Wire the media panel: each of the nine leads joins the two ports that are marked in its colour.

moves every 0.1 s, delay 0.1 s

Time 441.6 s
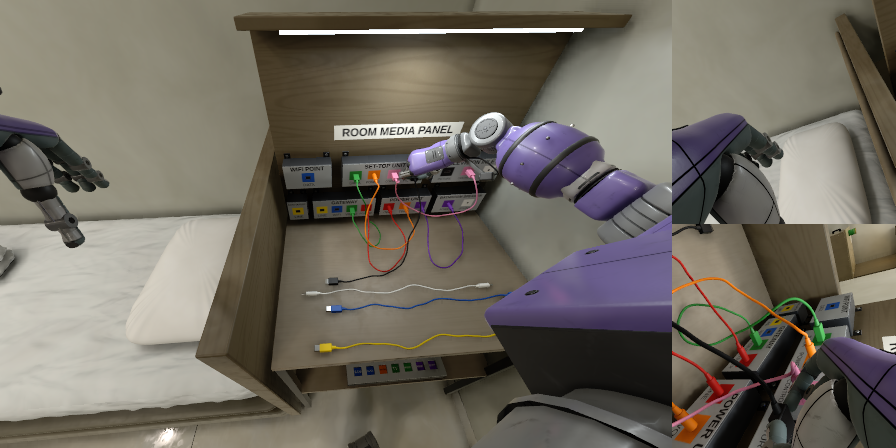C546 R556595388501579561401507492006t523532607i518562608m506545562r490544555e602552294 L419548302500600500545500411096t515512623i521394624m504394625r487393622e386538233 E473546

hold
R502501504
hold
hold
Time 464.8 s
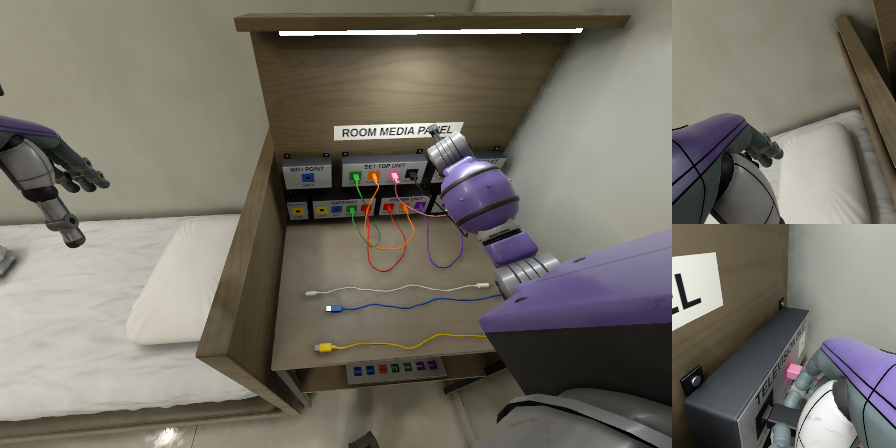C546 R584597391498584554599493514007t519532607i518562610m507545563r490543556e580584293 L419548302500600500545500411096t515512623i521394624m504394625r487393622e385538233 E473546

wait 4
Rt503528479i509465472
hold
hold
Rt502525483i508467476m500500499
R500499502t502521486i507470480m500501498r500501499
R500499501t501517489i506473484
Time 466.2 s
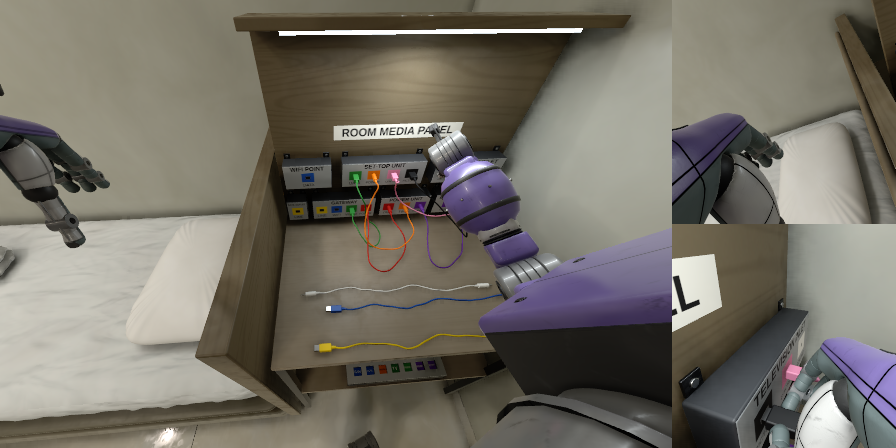C546 R584597390498584554599493514008t520530608i518560610m507546560r490544554e580584292 L419548302500600500545500411096t515512623i521394624m504394625r487393622e385538233 E473546

R499500497t498504497i502489495
Rt498503497m500499502
Ri500490495m500499502r500499502
Rm500499503r500499502
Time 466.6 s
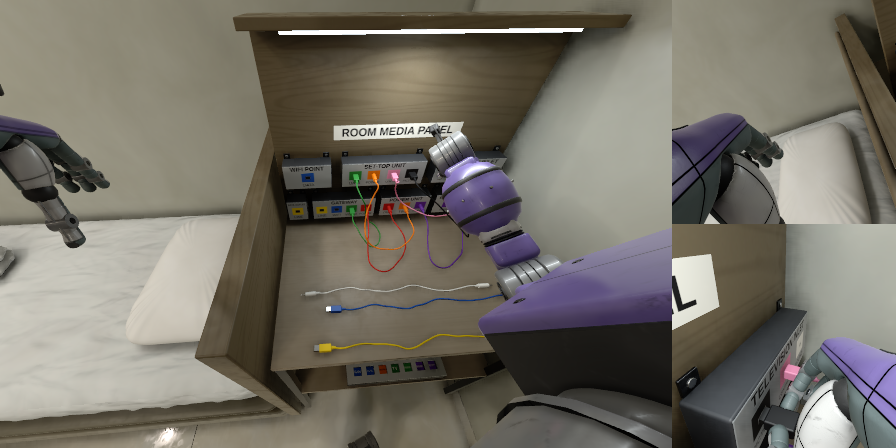C546 R584597390498584554599493514008t520530608i518560610m507545562r490544555e580584291 L419548302500600500545500411096t515512623i521394624m504394625r487393622e385538232 E473546

Rt498502498i502491496r500499503
Rm500500503r500499502
Rr500499502
Rm500500502
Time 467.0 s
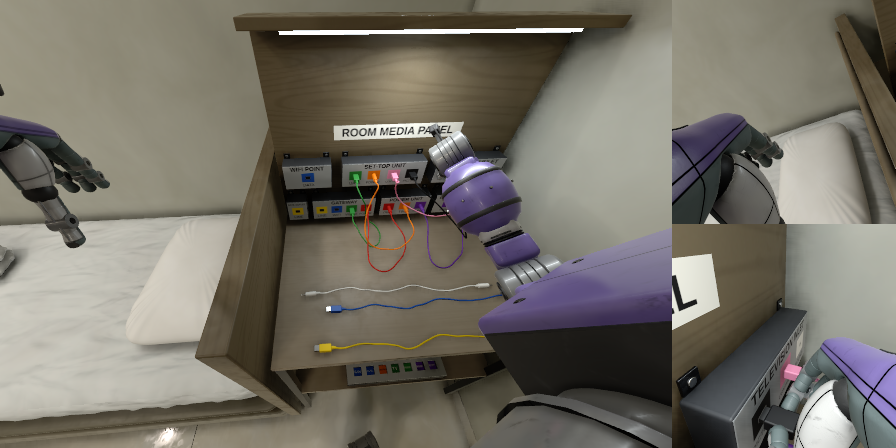C546 R584597390498584554599493514007t520530608i518560610m507544565r490543558e580584292 L419548302500600500545500411096t515512623i521394624m504394625r487393622e385538233 E473546

Rr500499501
Rt498508495i502487493m500499502r500499502
R499500500t499518490i504478486r500500501
Rt501527482i507471477m500500499r500501500
R499500501t502530479i508469473m500501497r500501498
R499500502m500500497r500501497
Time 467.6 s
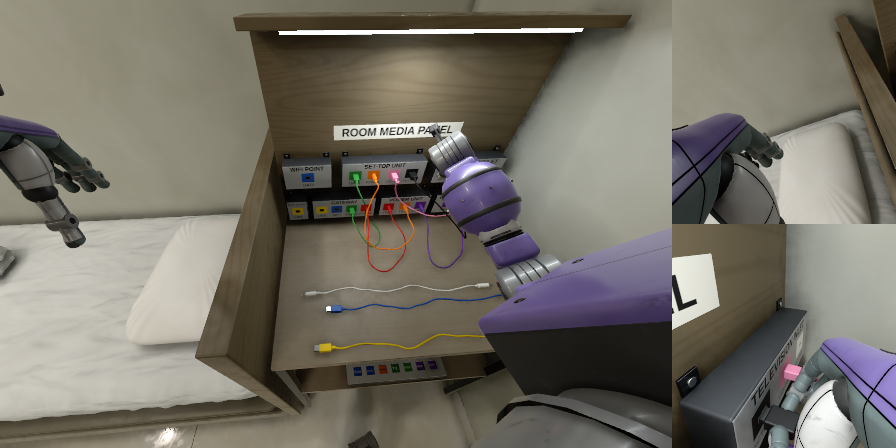C546 R584597390498584554599493514007t520530608i518560610m507544567r490542560e580584292 L419548302500600500545500411096t515512623i521394624m504394625r487393622e385538233 E473546

R500500503m500500497
R500500504m500501498r500501498
R500500505
hold
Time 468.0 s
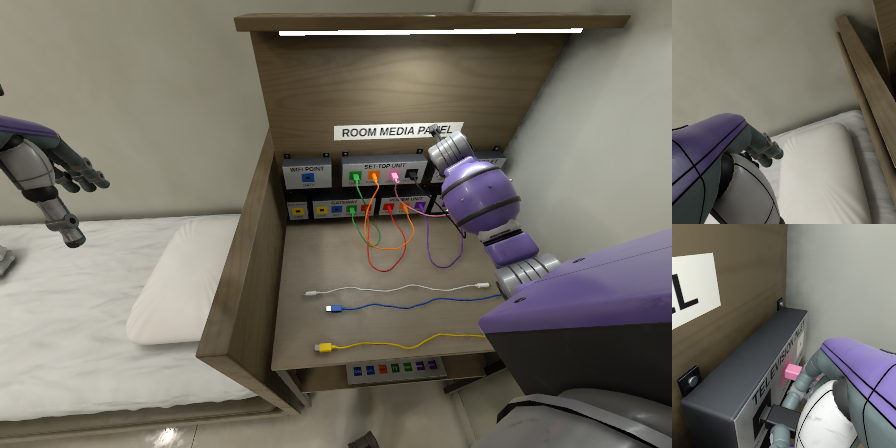C546 R584597390498584554599493514006t519532607i518561611m507545563r490543557e580584293 L419548302500600500545500411096t515512623i521394624m504394625r487393622e385538233 E473546

hold
Rt504527481i509466472
hold
hold
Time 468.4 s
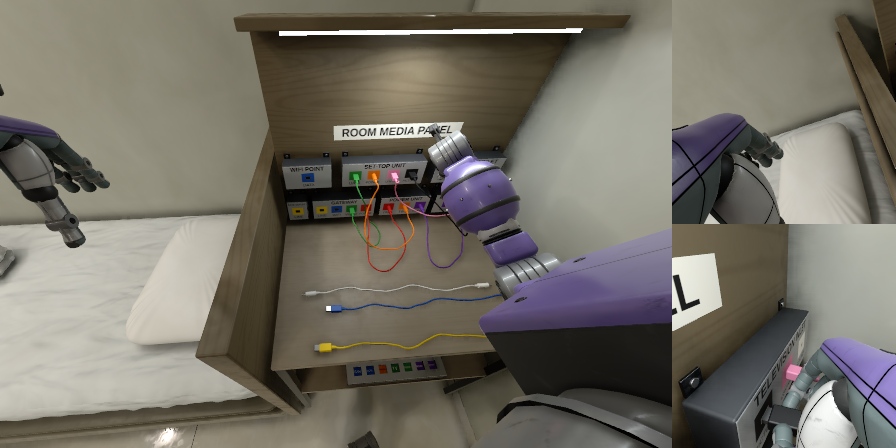C546 R584597391498584554599493514006t517532607i517562611m507545563r490543556e580584293 L419548302500600500545500411096t515512623i521394624m504394625r487393622e385538233 E473546

hold
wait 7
R500500502
R500500501t505523485i508468475m500500499r500500499
Rt504519488i507471479m500500498r500501498e503498500
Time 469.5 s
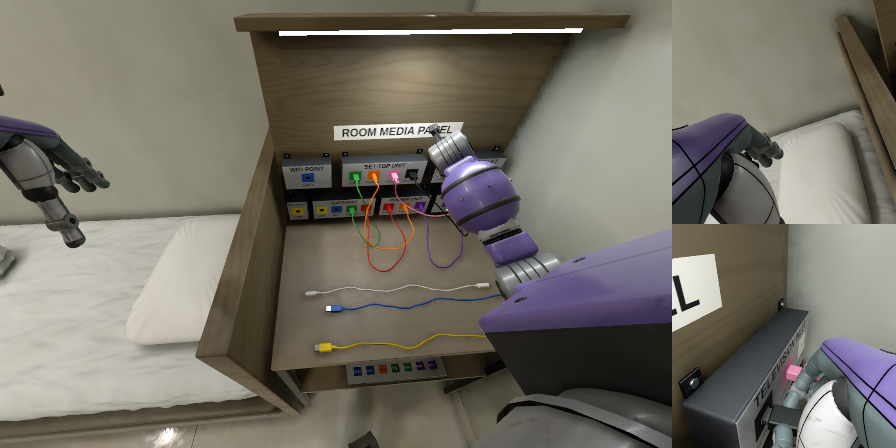C546 R584597391498584554599493514006t517532607i517562611m507545563r490543556e580584292 L419548302500600500545500411096t515512623i521394624m504394625r487393622e385538233 E473546

R500500501t504515491i506474483
Rt502511494i504479488m500501498r499501498
R500500501t501507496i503484492
R500500501t500505497i502488494
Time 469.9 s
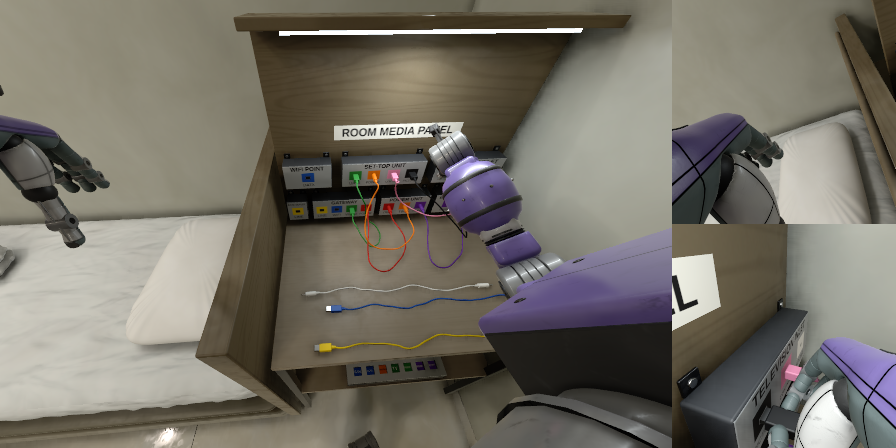C546 R584597390498584554599493514008t520530608i518559610m507546561r489544554e581583292 L419548302500600500545500411096t515512623i521394624m504394625r487393622e385538233 E473546

R500501500t499504497i501490495m500499501r500500501
R500501498t499503498i502491496m500499503r501499502
R500501497t499502498m500499504r501499504
R500500498t498502498i501492496m500499505r500498504
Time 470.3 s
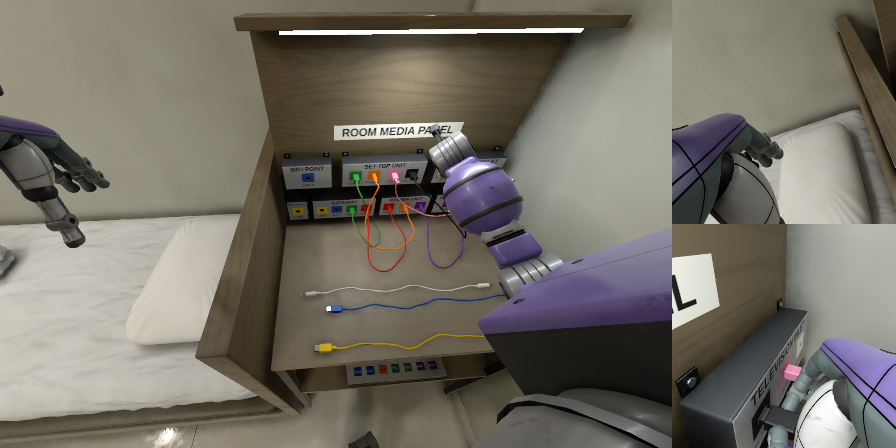C546 R584597390498584554599493514008t520530608i518559610m507545562r490543555e581584291 L419548302500600500545500411096t515512623i521394624m504394625r487393622e385538233 E473546

Rm500499505r500498504
Rt498502498i501492497m500499504r500499504
Rt498501498i501493497m500500503
Rm500500503r500500503
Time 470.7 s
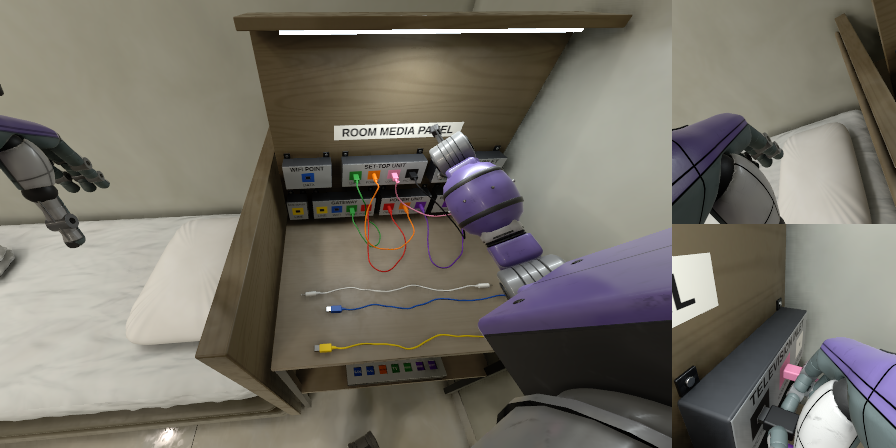C546 R584597389498584554599493514008t520529608i518559611m507544568r490541560e581584291 L419548302500600500545500411096t515512623i521394624m504394625r487393622e385538232 E473546

hold
Rm500500502
Rt498504498i501492496r500499501
Rt499513493i503485491
R500499500t500523487i505476483m500500498r500500498
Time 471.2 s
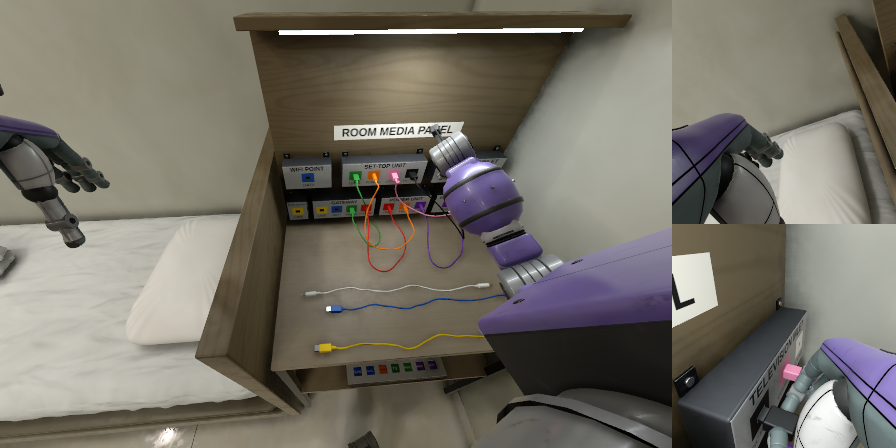C546 R584597389498584554599493514007t520529608i518559611m507544571r490540563e581584291 L419548302500600500545500411096t515512623i521394624m504394625r487393622e385538233 E473546

R500498501t502531478i508469473m500500497
R499498503t503530479r500500497
R499498504m500500497r500500497
R499499505i508468472m500500497
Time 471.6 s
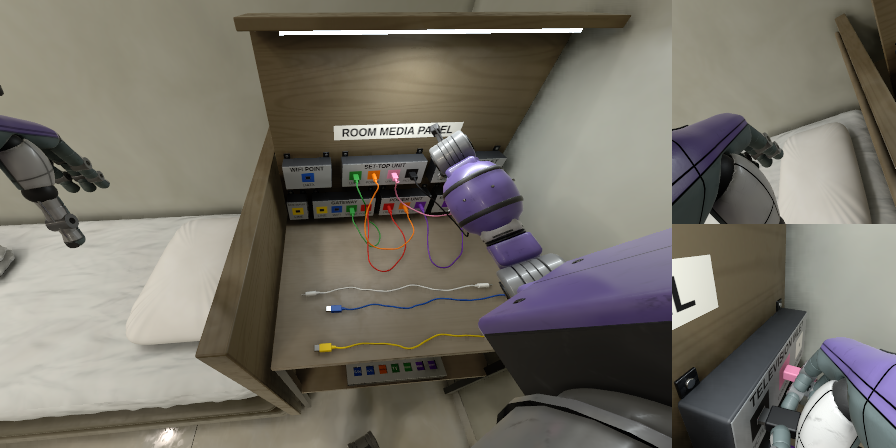C546 R584596390498584554599493514006t519531607i518561611m507544568r490541560e581583292 L419548302500600500545500411096t515512623i521394624m504394625r487393622e385538233 E473546

R499499505m500500497r500501497
R499500505
R500500505t504527481i509466471m500501498r500501498
hold
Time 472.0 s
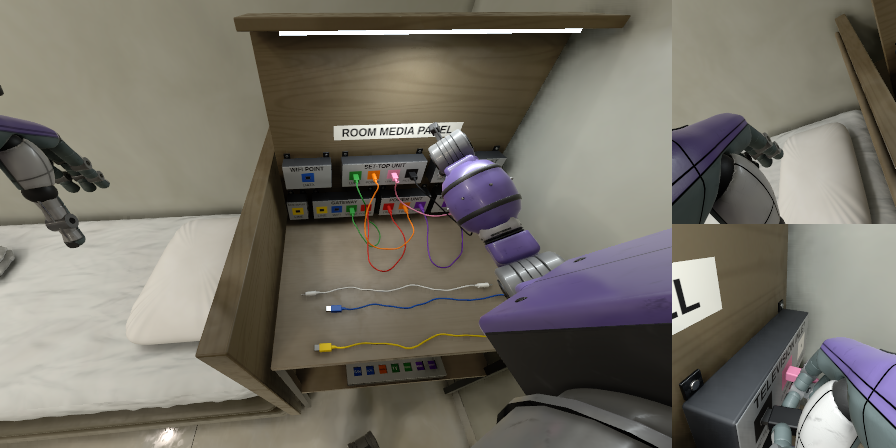C546 R584596391498584554599493514006t518532607i517562611m507544564r490542557e580583293 L419548302500600500545500411096t515512623i521394624m504394625r487393622e385538233 E473546

hold
Rm500500499r500501499
R499500504
R498501504
R498501503
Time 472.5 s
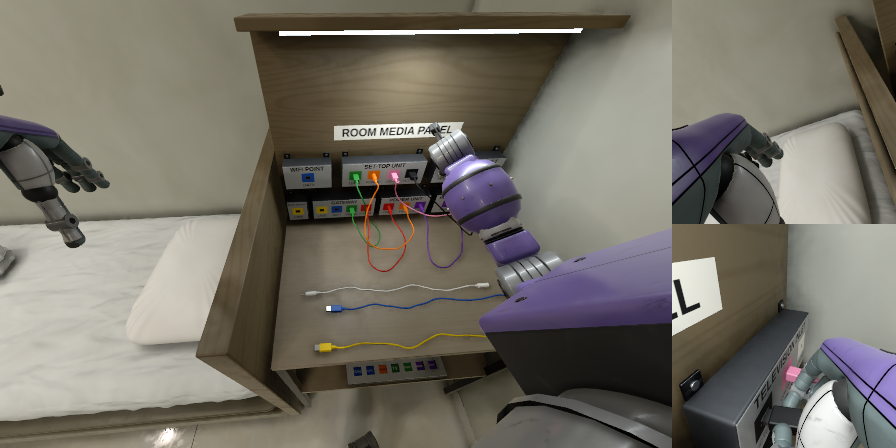C546 R584596391498584554599493514006t518532607i517562611m507545563r490543556e580583293 L419548302500600500545500411096t515512623i521394624m504394625r487393622e385538233 E473546

R497501503
hold
R498501504
hold
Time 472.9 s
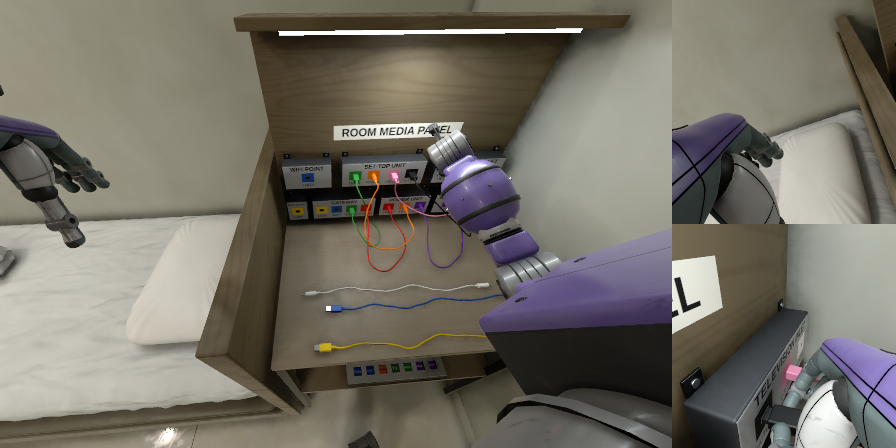C546 R584596391498584554599493514006t519532607i517562610m507545563r490543556e580583293 L419548302500600500545500411096t515512623i521394624m504394625r487393622e385538233 E473546

R498501505
hold
hold
hold
R497500505500500502500
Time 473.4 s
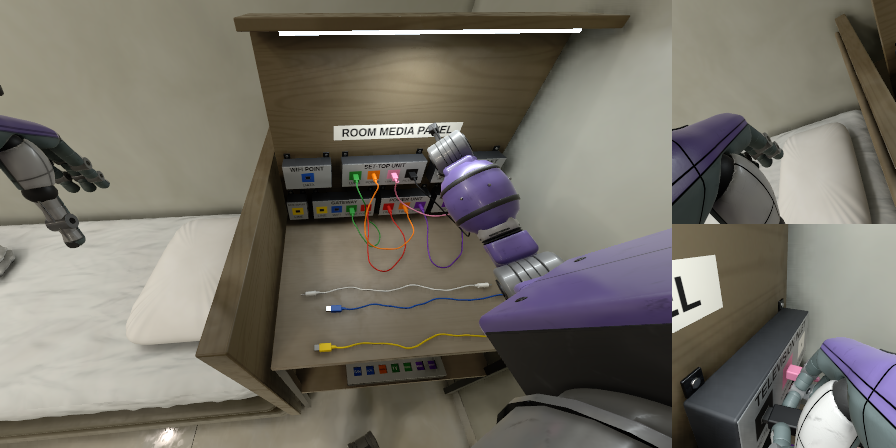C546 R584596391499584554599493514006t519532607i517562610m507545563r490543556e580583293 L419548302500600500545500411096t515512623i521394624m504394625r487393622e385538233 E473546

R497501505500500503500
R498501505500499498500
R499501505501499492500
R498501505501499492500
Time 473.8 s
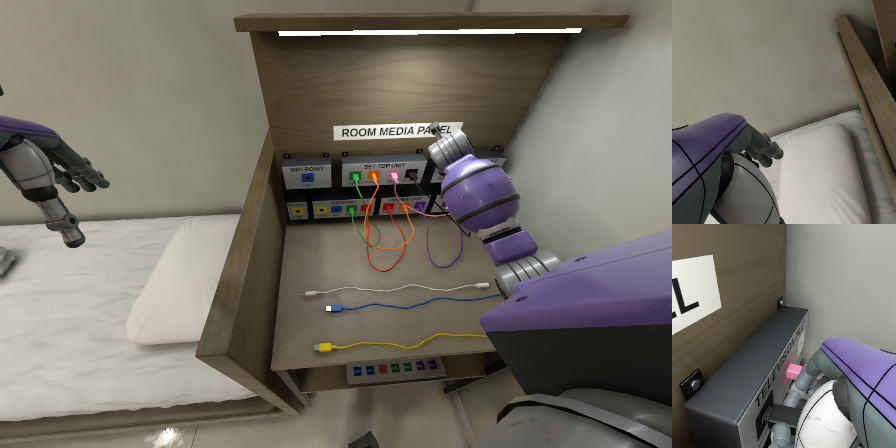C546 R584596391499584554599492514006t519532607i517562610m507545563r490543556e580584293 L419548302500600500545500411096t515512623i521394624m504394625r487393622e385538233 E473546

R497501504500500497500
R498500505500500505500
R500500505499500509500t503526483
R500500505500499505500
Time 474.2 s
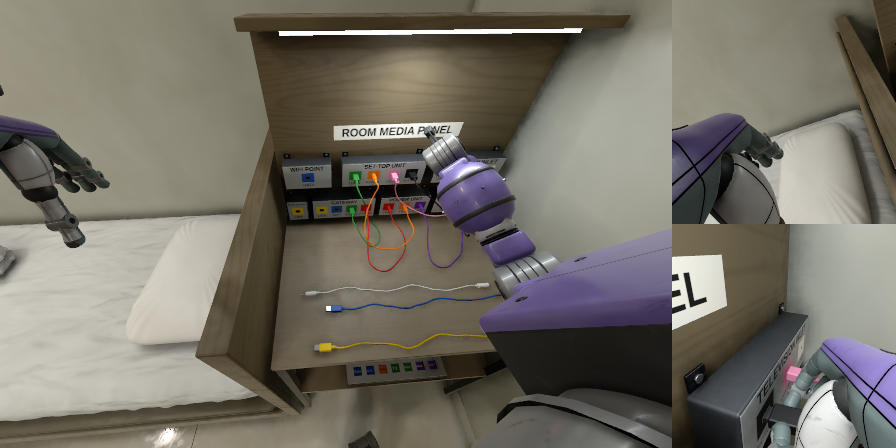C546 R584597391500584555599492513006t519532606i517562610m507545563r490543556e579584293 L419548302500600500545500411096t515512623i521394624m504394625r487393622e385538233 E473546

R498500504500499498500
hold
hold
hold
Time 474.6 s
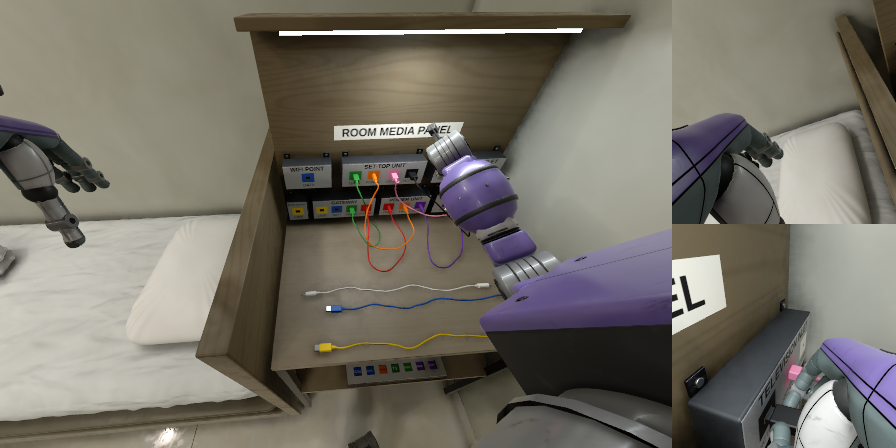C546 R584596391499584554599492514006t520532606i517562610m507545563r490543556e579584293 L419548302500600500545500411096t515512623i521394624m504394625r487393622e385538233 E473546

hold
hold
hold
hold
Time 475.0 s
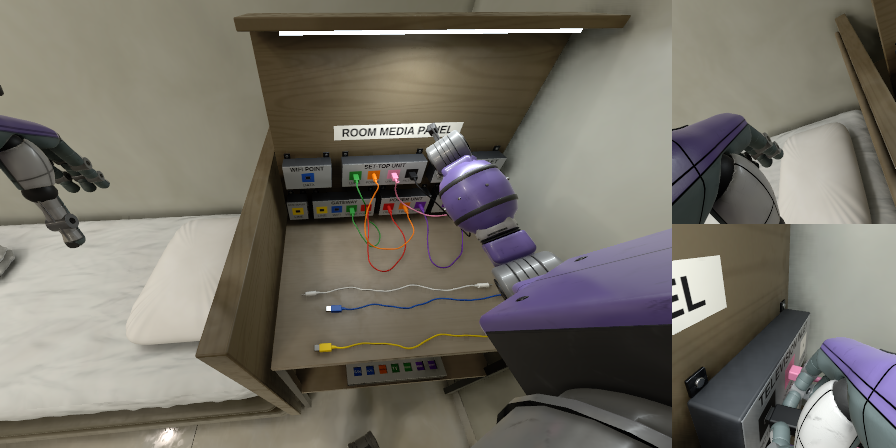C546 R584596391499584554599492514006t520532607i518562610m507545563r490543556e579584293 L419548302500600500545500411096t515512623i521394624m504394625r487393622e385538233 E473546

hold
hold
hold
hold
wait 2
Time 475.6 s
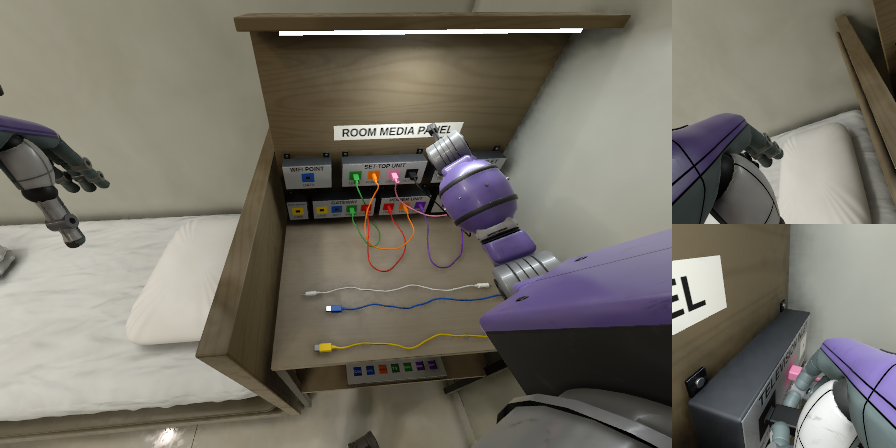C546 R584596391499584554599492514006t520532607i518562610m507545563r490543556e579584293 L419548302500600500545500411096t515512623i521394624m504394625r487393622e385538233 E473546

hold
hold
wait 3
R499501502t501520489i506473482
R500501501t500506497i502491496
